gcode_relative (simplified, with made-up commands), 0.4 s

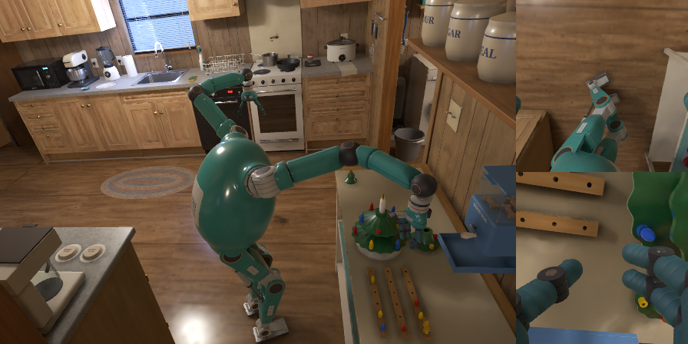R 430 -596 156, -3 6 -100, 25 97 5, 31, tips 0 -24 145, 12 24 146, -12 24 147. L 237 525 270, 0 0 -100, 89 -46 0, 126, tips 0 75 145, 12 -74 147, -12 -74 147. Base. Camera -233 -1244 1000, 22 82 -53, 94 -32 -12

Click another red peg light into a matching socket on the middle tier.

T1 G91 G1 X-33.5 Y-75.9 Z-36.3 A-1.5 B-1.1 C7.3 S30.6
